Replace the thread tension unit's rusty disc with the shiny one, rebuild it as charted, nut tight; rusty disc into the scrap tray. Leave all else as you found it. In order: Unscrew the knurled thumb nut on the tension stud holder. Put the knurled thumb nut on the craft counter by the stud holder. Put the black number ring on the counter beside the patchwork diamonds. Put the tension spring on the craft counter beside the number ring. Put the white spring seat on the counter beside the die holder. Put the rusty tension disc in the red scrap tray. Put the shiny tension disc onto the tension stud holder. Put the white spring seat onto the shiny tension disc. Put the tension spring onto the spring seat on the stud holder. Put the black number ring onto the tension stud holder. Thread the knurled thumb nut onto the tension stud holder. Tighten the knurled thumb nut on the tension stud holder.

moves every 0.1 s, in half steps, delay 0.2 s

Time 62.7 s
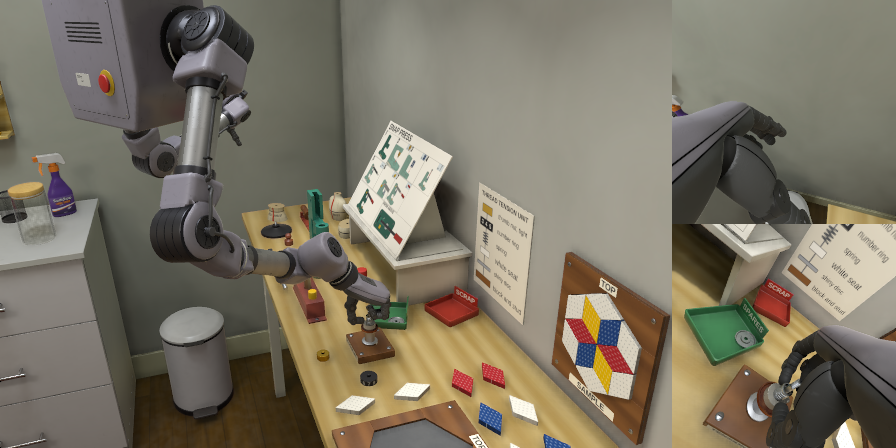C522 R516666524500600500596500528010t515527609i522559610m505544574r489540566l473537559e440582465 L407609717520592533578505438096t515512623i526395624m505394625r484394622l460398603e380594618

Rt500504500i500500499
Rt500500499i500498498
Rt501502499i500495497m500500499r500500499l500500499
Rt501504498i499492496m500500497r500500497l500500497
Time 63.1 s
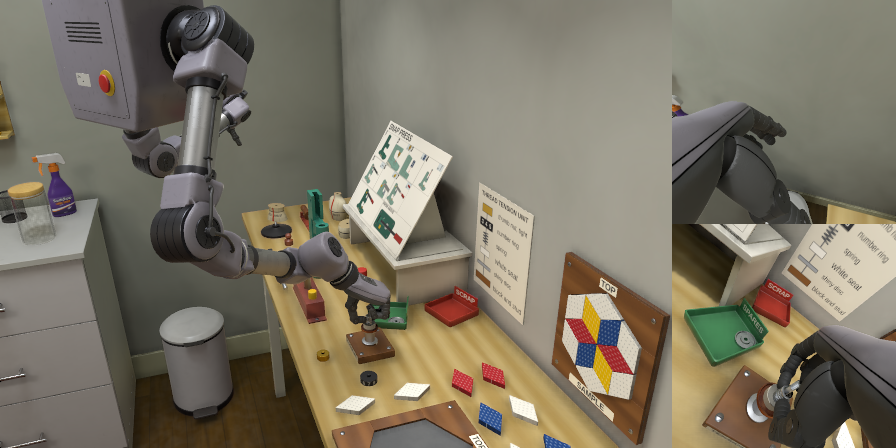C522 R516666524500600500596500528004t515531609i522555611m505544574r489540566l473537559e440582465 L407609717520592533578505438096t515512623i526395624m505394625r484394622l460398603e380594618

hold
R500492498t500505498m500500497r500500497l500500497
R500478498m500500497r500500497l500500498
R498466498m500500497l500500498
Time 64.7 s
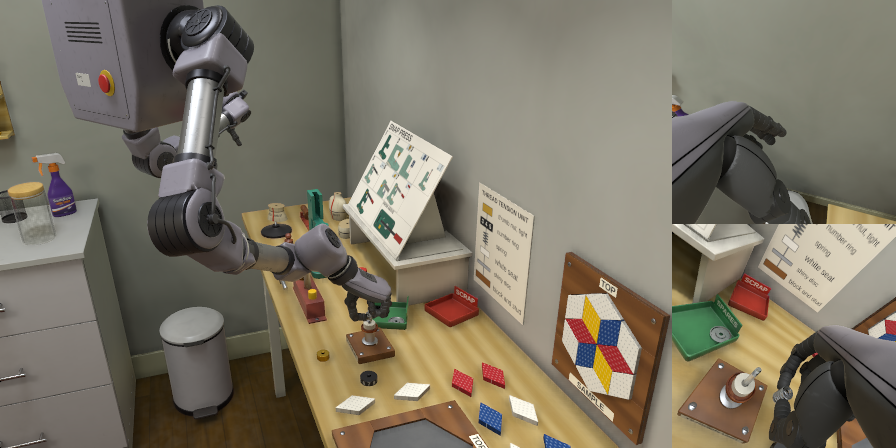C522 R516659515500600500598500519003t515530608i521554610m505544568r488541560l473539554e443575456 L407609717520592533578505438096t515512623i526395624m505394625r484394622l460398603e380594618

R500570476500516498500
R500560486500508500500
R501542494500504500500
R500522498
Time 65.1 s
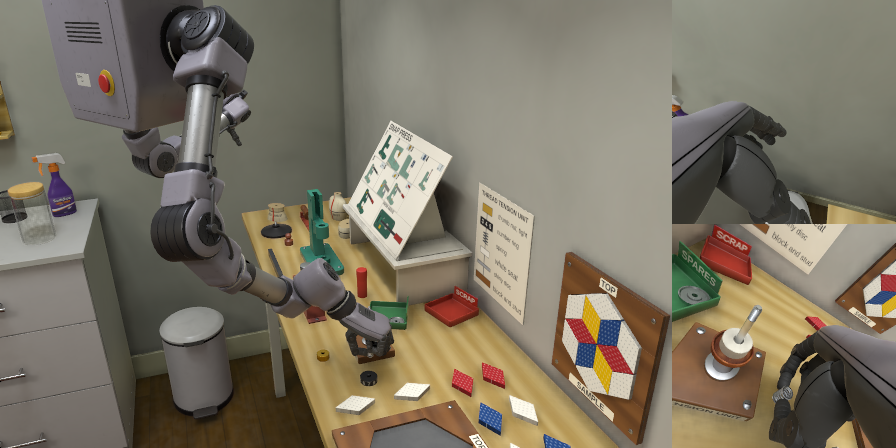C522 R516678506500600500600500500003t515530608i521554610m505544568r488541560l473539554e442581463 L407609717520592533578505438096t515512623i526395624m505394625r484394622l460398603e380594618

R500508500
hold
hold
hold
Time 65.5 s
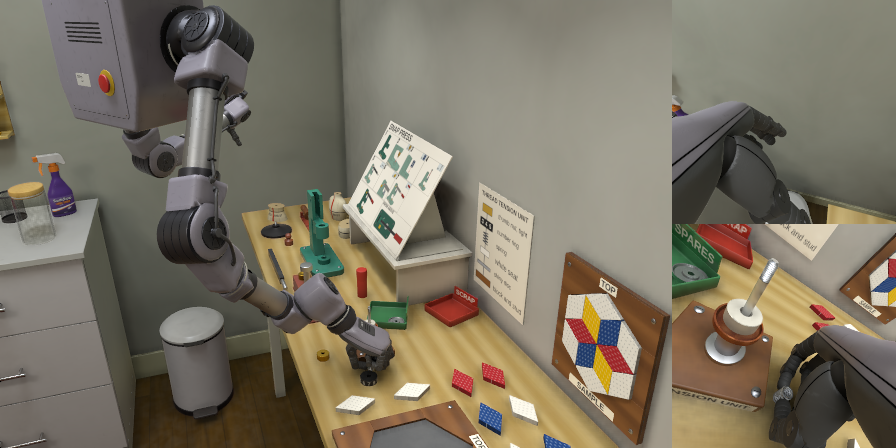C522 R516684505500600500600500498003t515530608i521554610m505544568r488541560l473539554e442584467 L407609717520592533578505438096t515512623i526395624m505394625r484394622l460398603e380594618

Rt501501499i500499499
Rt500499500i500500501
Ri500501500
Rt500499500
Rt500499500i500501499
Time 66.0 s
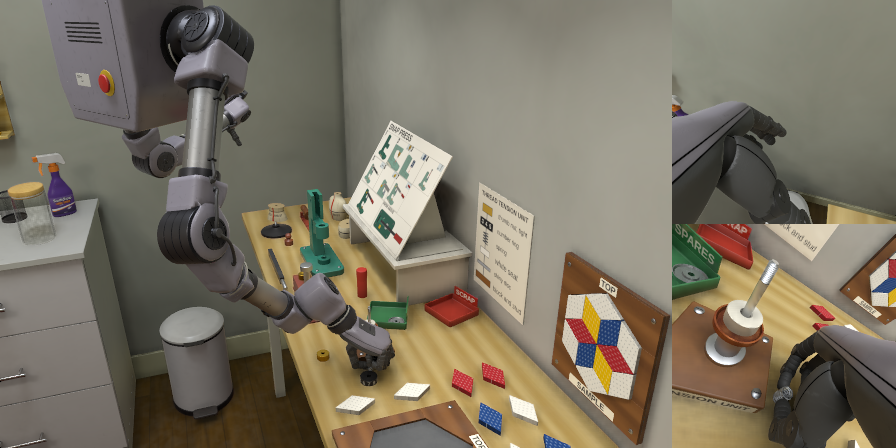C522 R516684505500600500600500498004t515530608i522555610m505544568r488541560l473539554e443584467 L407609717520592533578505438096t515512623i526395624m505394625r484394622l460398603e380594618

Rt500498500i500502500
Rt500495500i501506500m500500501r500500501
Rt500493501i501511500m500500503r500499503l500499503
Rt500492501i501513499m500500504r500499504l500499504
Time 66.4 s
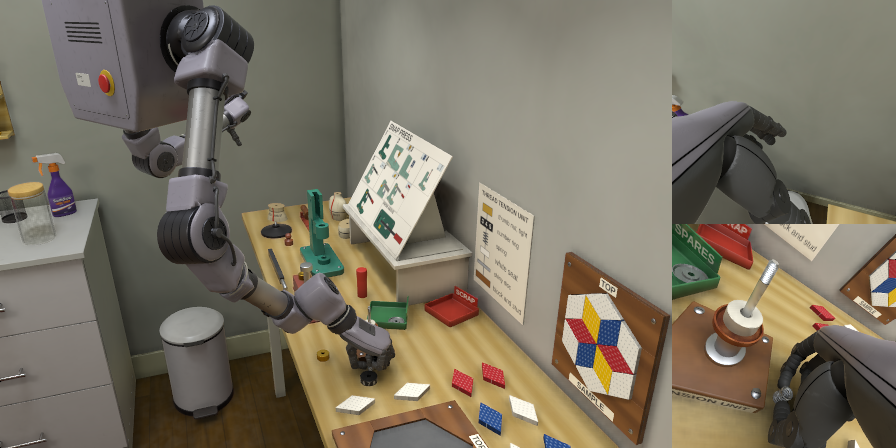C522 R516684505500600500600500498006t515528608i522556610m505544568r488541560l473539554e443584467 L407609717520592533578505438096t515512623i526395624m505394625r484394622l460398603e380594618

Rm500500504r500499504
Rt500498499m500500503l500500502
Rt500501499i500502500m500500502r500500502
R500492500t500502499l500500501
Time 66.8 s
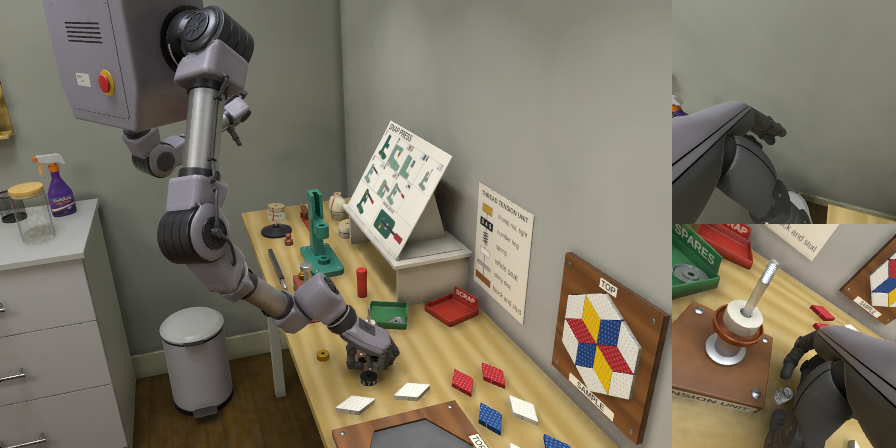C522 R516684505500600500600500498022t515519609i523569609m505543572r489540564l473538558e443584467 L407609717520592533578505438096t515512623i526395624m505394625r484394622l460398603e380594618

R500478500t500502500
R499464506500496500500
R499450516500490500500
R500442535500482500500
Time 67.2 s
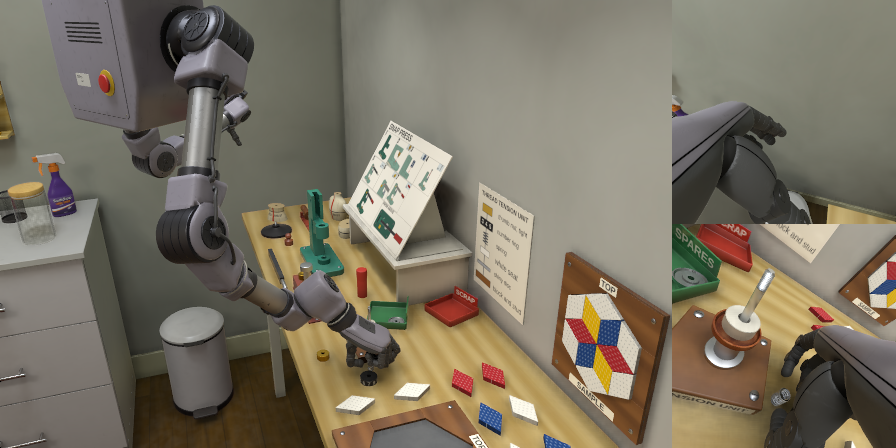C522 R516683505500600500600500498022t515520608i523571609m505543574r489540566l473538559e442583465 L407609717520592533578505438096t515512623i526395624m505394625r484394622l460398603e380594618

R500442549500472500500
R502448559500468500500
R500460559500470500500
R499480551500478502500
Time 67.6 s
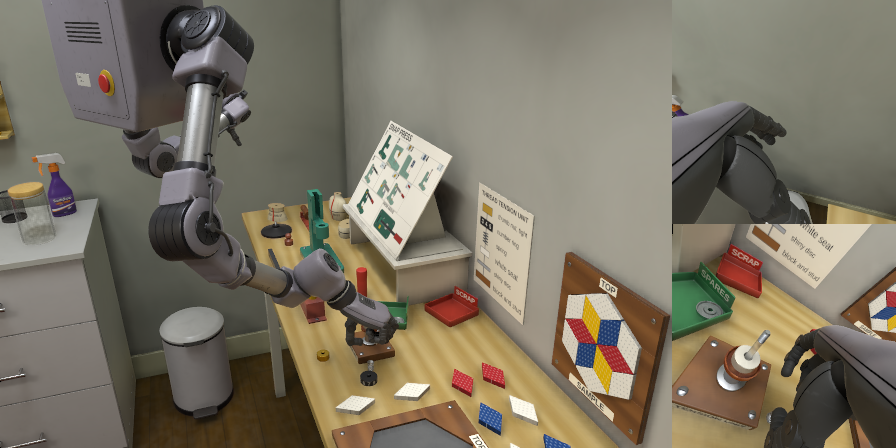C522 R516672510500600500600500508021t515521608i523571609m505543574r489540566l473538559e441579461 L407609717520592533578505438096t515512623i526395624m505394625r484394622l460398603e380594618

R498502537500488502500
R500516522
R499524508
R500518500
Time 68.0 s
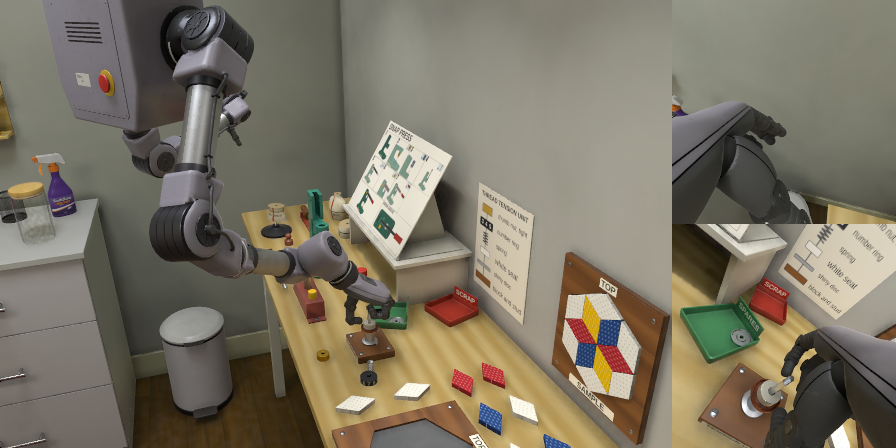C522 R516666523500600500596500528021t515521608i523571609m505543574r489540566l473538559e441581464 L407609717520592533578505438096t515512623i526395624m505394625r484394622l460398603e380594618

hold
R500502500
hold
hold
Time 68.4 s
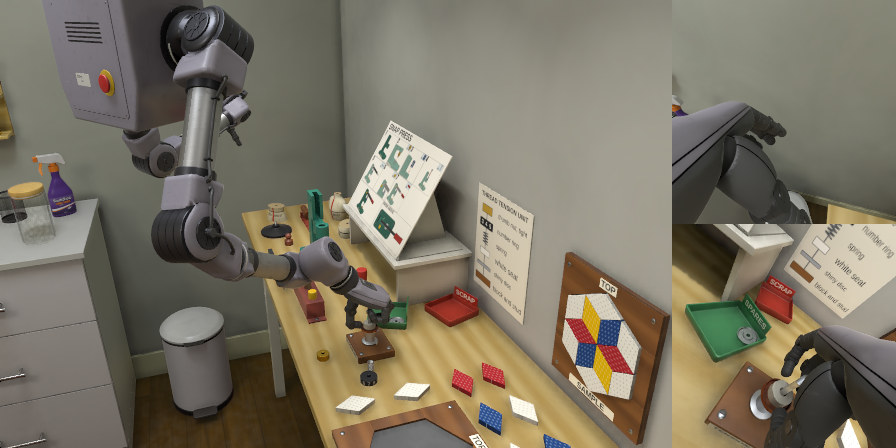C522 R516669524500600500596500528021t515521608i523571609m505543574r489540566l473538559e440583466 L407609717520592533578505438096t515512623i526395624m505394625r484394622l460398603e380594618

Rt500503500i499496500
Rt500504500
Rt500504500i499495500
Ri499495500
Rt500502500i499495500
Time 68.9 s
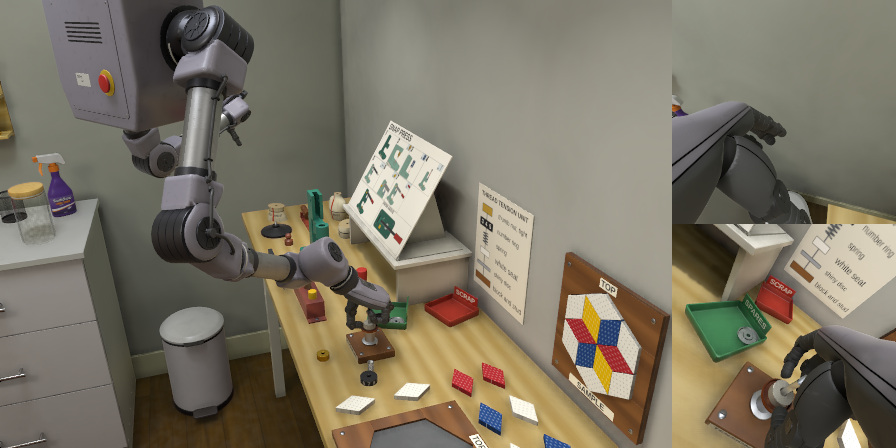C522 R516669524500600500596500528017t515523608i523568609m505543574r489540566l473538559e440583467 L407609717520592533578505438096t515512623i526395624m505394625r484394622l460398603e380594618

Rt500502500i499495500
Rt500498500i500499500
Rt501501499i500498499r500500499
Rt501504498i500496497m500500497r500500497l500500498
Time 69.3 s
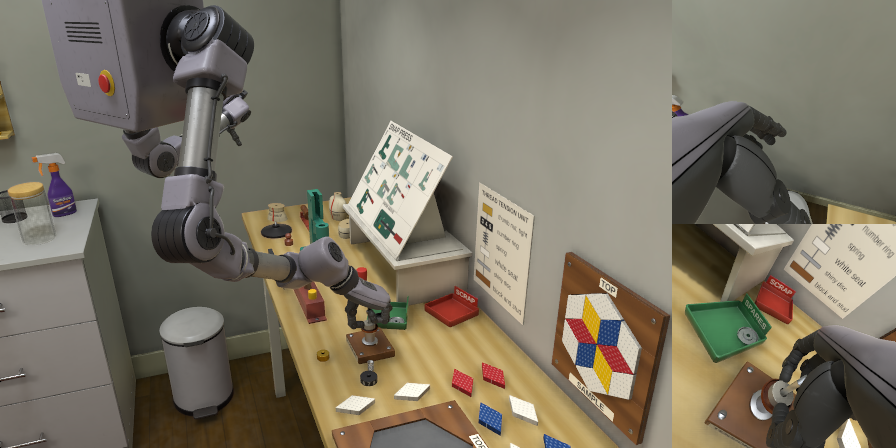C522 R516669524500600500596500528012t515526609i522563610m505543574r489540566l473538559e440583467 L407609717520592533578505438096t515512623i526395624m505394625r484394622l460398603e380594618

Rt501506498i500494497
R500490500m500500497r500500497l500500497
R500476500t500506499i499493498m500500497r500500497
R500462500m500500497l500500498
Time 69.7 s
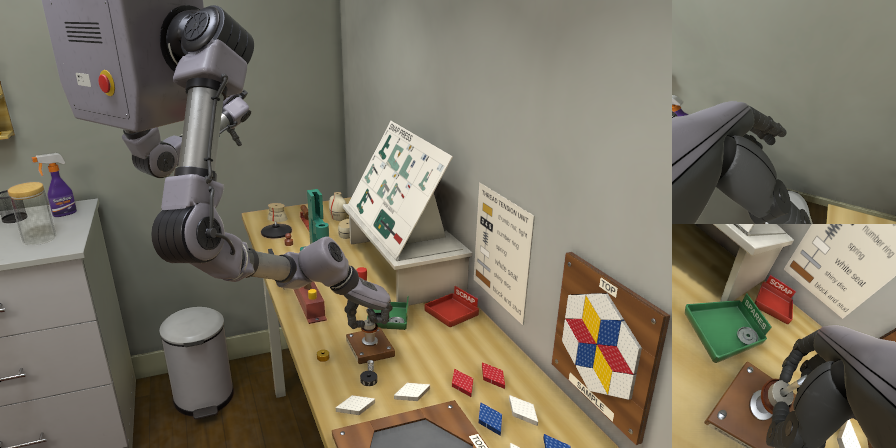C522 R516669524500600500596500528011t516527608i522563609m505544571r489540563l473538557e440583467 L407609717520592533578505438096t515512623i526395624m505394625r484394622l460398603e380594618

R500456500m500500497r500500497l500500498
R500452500t501506498i499492496m500500497l500500498
R500452498m500500497r500501497l500501498
R496454501
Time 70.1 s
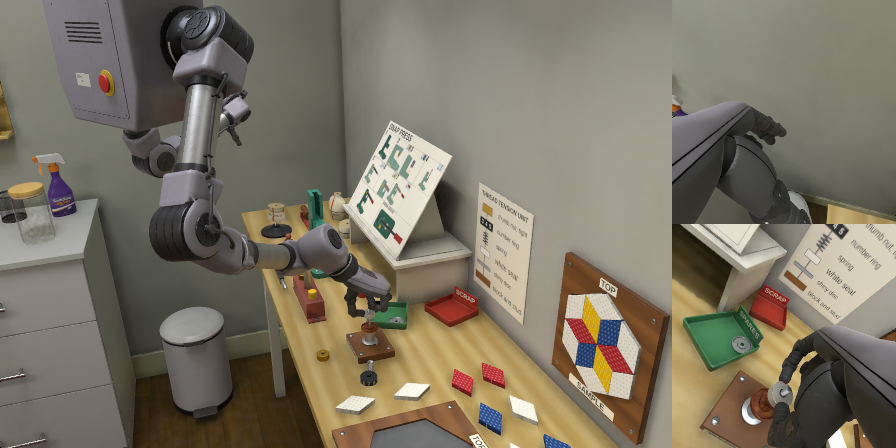C522 R516662524500600500596500528011t515527608i522562610m505544568r489540560l473538555e441581463 L407609717520592533578505438096t515512623i526395624m505394625r484394622l460398603e380594618

R493460505m500500497r500501498l500501498
R483482517
R469508530
R454538541m500501499r500501499l500501499
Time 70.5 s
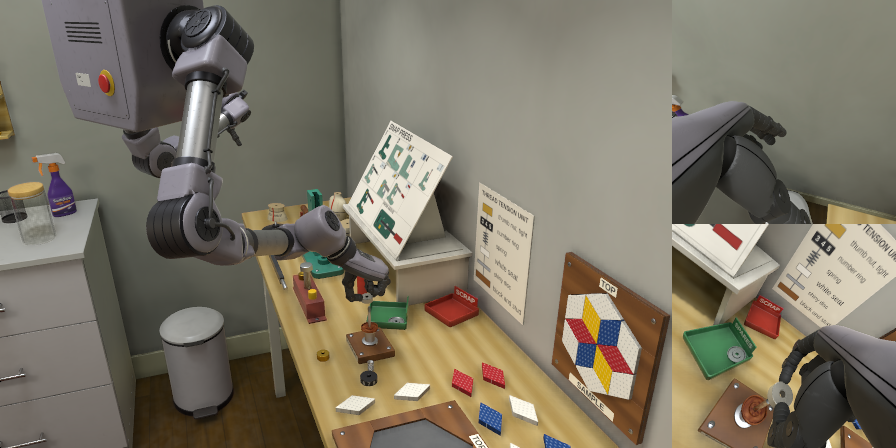C522 R515652524500600500596500528011t515527608i522562610m505544565r488541557l473539553e442577458 L407609717520592533578505438096t515512623i526395624m505394625r484394622l460398603e380594618

R448560548
R451576545
R457588542
R465588533
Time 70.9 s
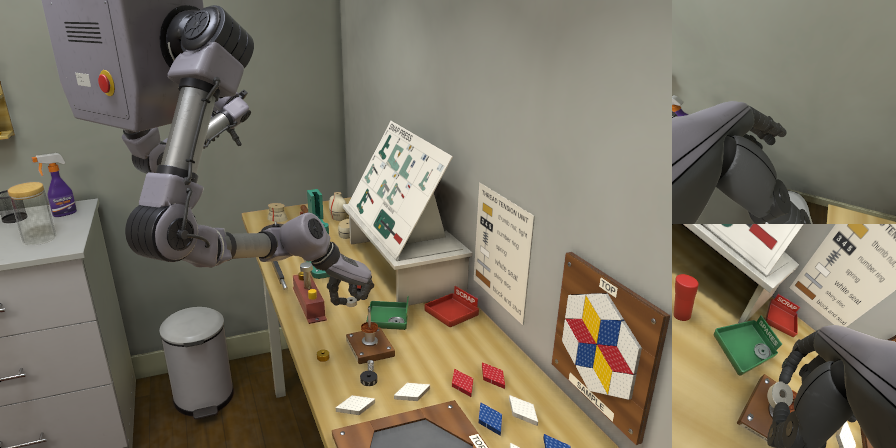C522 R505661533500600500596500528011t515527608i522562610m505545563r488542556l472540551e428584471 L407609717520592533578505438096t515512623i526395624m505394625r484394622l460398603e380594618

R477582520
R489564508
R496546503
R498528500
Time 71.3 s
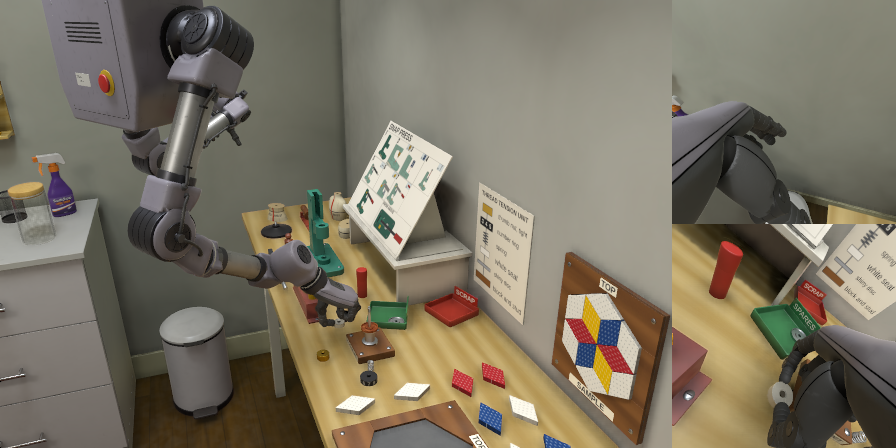C522 R499679539500600500596500528011t515527608i522562610m505545563r488542556l472540551e424589484 L407609717520592533578505438096t515512623i526395624m505394625r484394622l460398603e380594618

hold
hold
hold
Rt502506498i500493497
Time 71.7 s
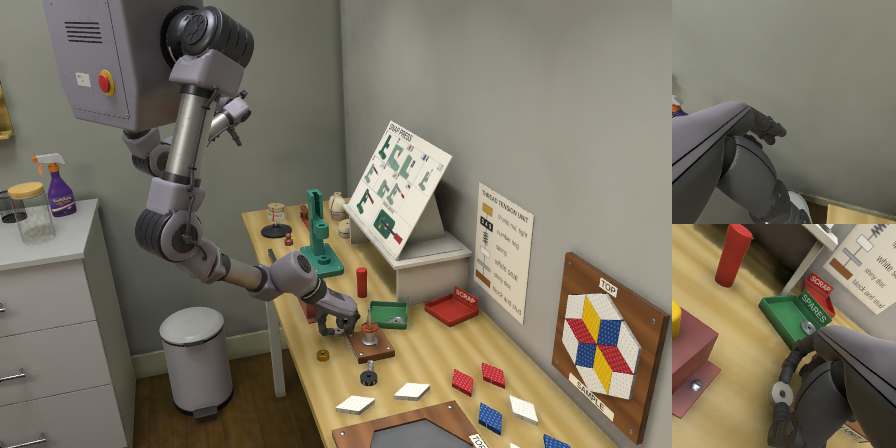C522 R498684539500600500596500528011t515527608i522562610m505545563r488542556l472540551e426591486 L407609717520592533578505438096t515512623i526395624m505394625r484394622l460398603e380594618

Rt501503499i500497498
Rt499500500i500499500
Rt499499500i500501500
Rt500499500
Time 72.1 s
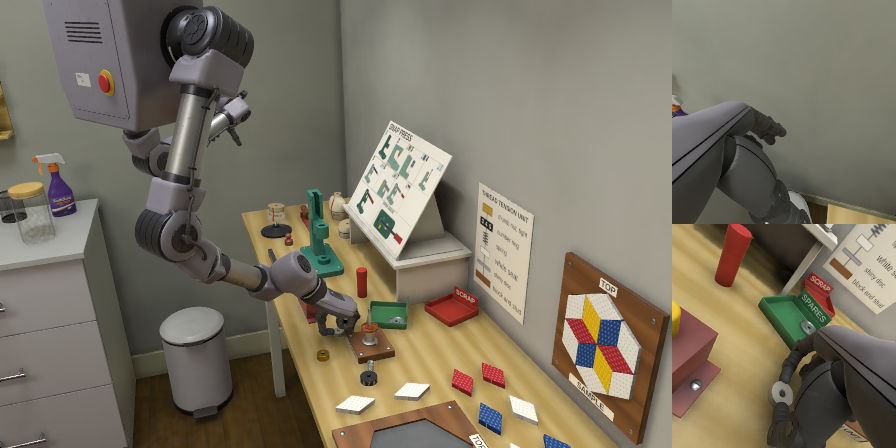C522 R498684539500600500596500528012t515527608i522562610m505545563r488542556l472540551e426591486 L407609717520592533578505438096t515512623i526395624m505394625r484394622l460398603e380594618

Rt500498500i500501500
Rt500498500i500502500
Rt500494501i500506500m500500501r500500501l500500501
Rt501494500i501508499m500499506r500499505l500499504
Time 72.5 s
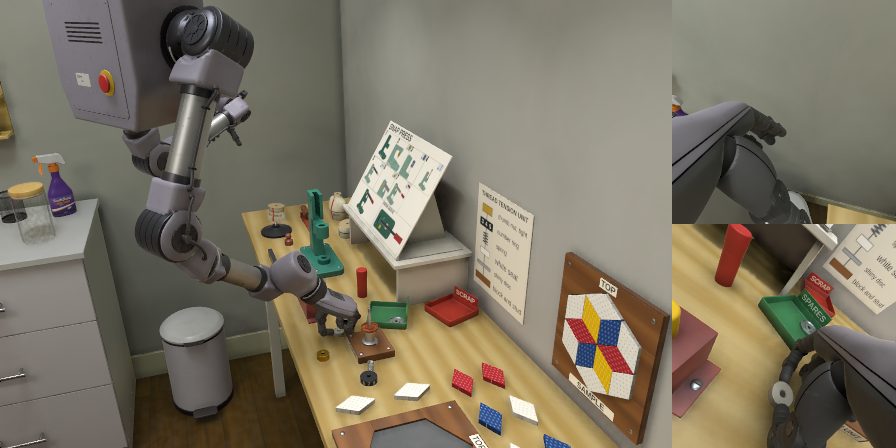C522 R498684539500600500596500528014t515525608i522564610m505545563r488542556l472540551e426591486 L407609717520592533578505438096t515512623i526395624m505394625r484394622l460398603e380594618

Rt501497500m500498507r500499505l501498505
Rt501501500m500499507r500499505l500498506
R500494500m500500506r500499505
R500482500t500501500r500499504l500500503
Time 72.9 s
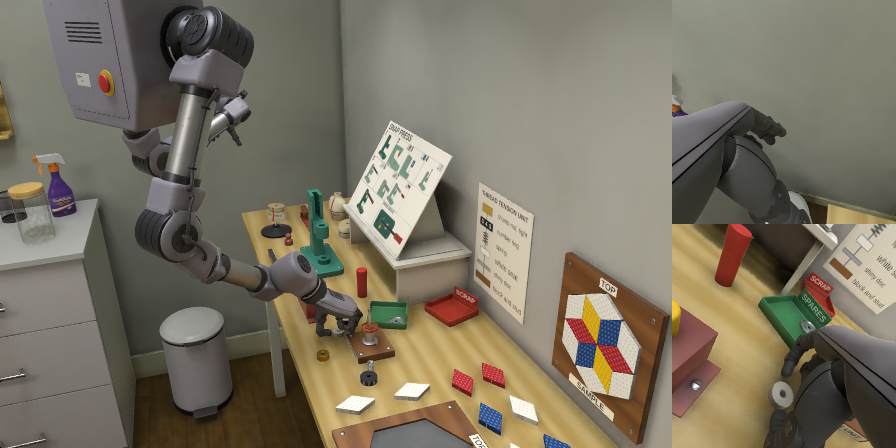C522 R498684539500600500596500528023t515520609i523572609m505543569r488541561l473538556e426591486 L407609717520592533578505438096t515512623i526395624m505394625r484394622l460398603e380594618

R500470500r500499503
R500460500
R500460500m500500501
R500466500
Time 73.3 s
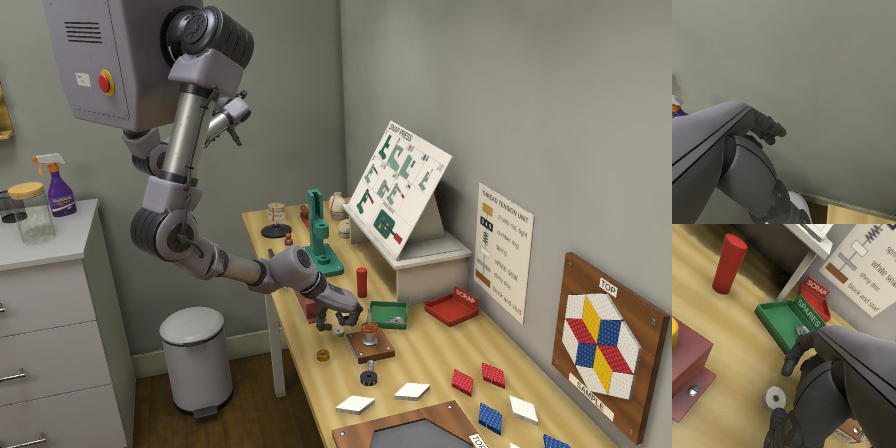C522 R498679539500600500596500528022t515521609i523572609m505543573r489540565l473538559e424590485 L407609717520592533578505438096t515512623i526395624m505394625r484394622l460398603e380594618

R500480500
hold
hold
hold
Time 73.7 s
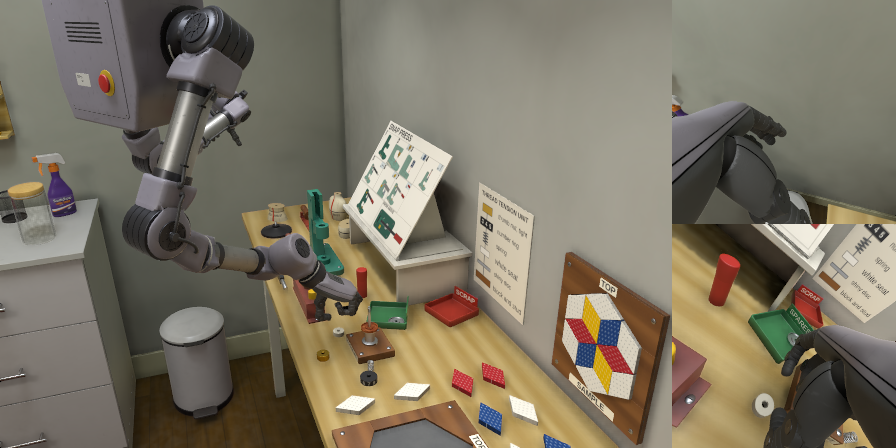C522 R498673539500600500596500528022t515521609i523572609m505543574r489540566l473538559e421588484 L407609717520592533578505438096t515512623i526395624m505394625r484394622l460398603e380594618

Rt500500501i500501503
Rt500494508i501508511
Rt500482515i502521516
Rt500474513i502527511
Rt500474506i502522503
hold
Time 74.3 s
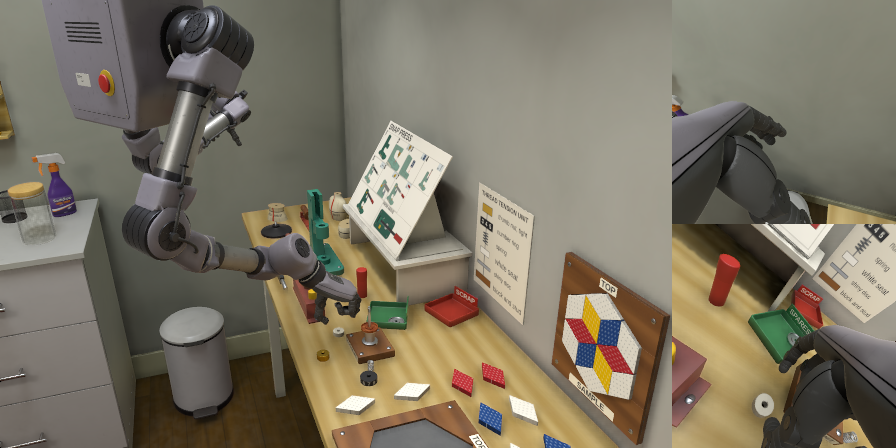C522 R498673539500600500596500528042t515509621i524589625m505543574r489540566l473538559e421588484 L407609717520592533578505438096t515512623i526395624m505394625r484394622l460398603e380594618

hold
hold
R502498500t500502500
R504484497t500508501i500496501
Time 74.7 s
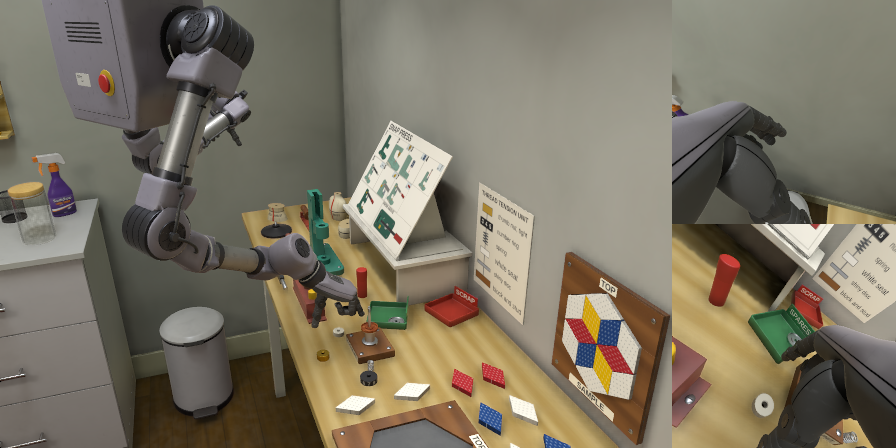C522 R498673539500600500596500528070t515489623i526605625m505543574r489540566l473538559e421588484 L407609717520592533578505438096t515512623i526395624m505394625r484394622l460398603e380594618

R511468492t500511501i499493501
R524452477t500512501i499491501
R538442465t500511500i499491500
R550442452t500511500i499490500
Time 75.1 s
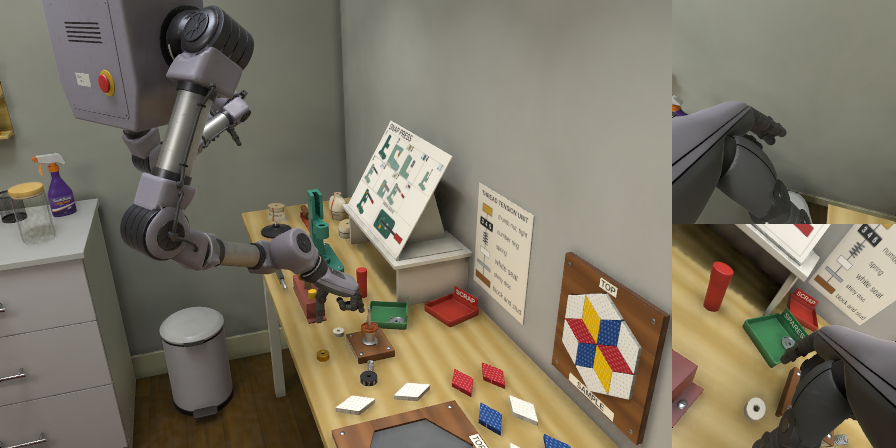C522 R499670539500600500596500528061t515496624i525600626m505543574r489540566l473538559e422587482 L407609717520592533578505438096t515512623i526395624m505394625r484394622l460398603e380594618

R558452447t500511500i499490500
R552480452i499490500
R542512462t500505500i499489500
R522536478t500503500i500496500
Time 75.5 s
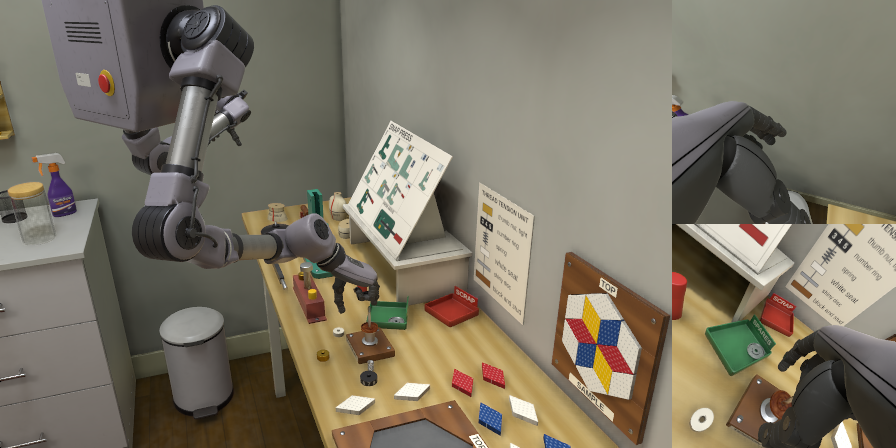C522 R511657528500600500596500528038t515512624i524586626m505543574r489540566l473538559e433582467 L407609717520592533578505438096t515512623i526395624m505394625r484394622l460398603e380594618

R510546490i500496500
R504544497i500497500
R500534500t500499500
R500516500t500505500i499492499m500500498r500500499l500500499
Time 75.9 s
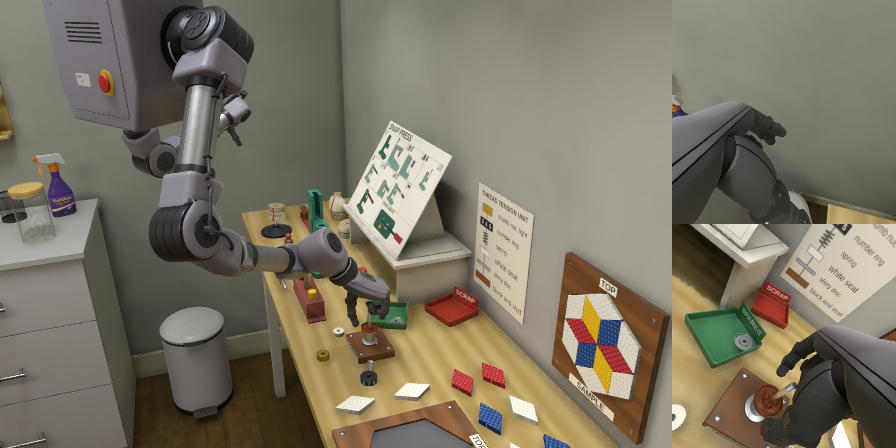C522 R516665524499600500596501528030t515515624i523578626m505543574r489540566l473538559e440581464 L407609717520592533578505438096t515512623i526395624m505394625r484394622l460398603e380594618

Rt499500500i500499500m500501500r500500501l500500501
Rt499501500i500502500l500500501
Rt500499500m500500501r500500501
Rt500502500i500497500
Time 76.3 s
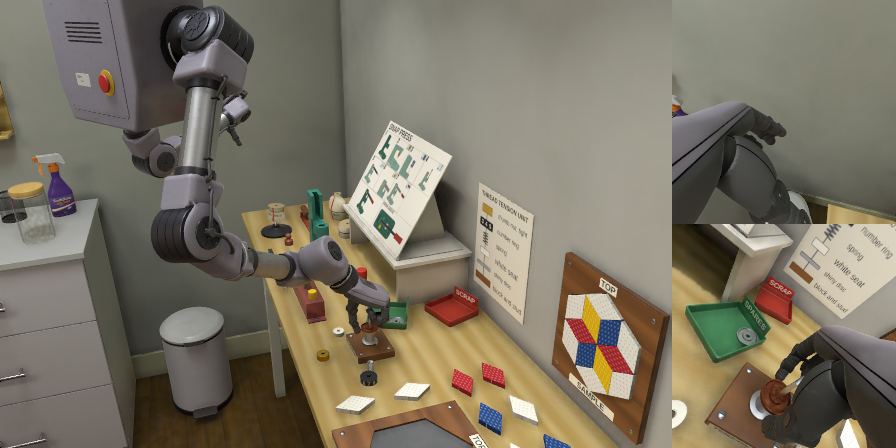C522 R516668524500600500596500528027t515517624i523574626m505544574r489540566l473538560e440583466 L407609717520592533578505438096t515512623i526395624m505394625r484394622l460398603e380594618

Rt500505500i499495500
Rt500505500i499495500l500500499
Rt500505500i499494500
Rt500504500i499494500
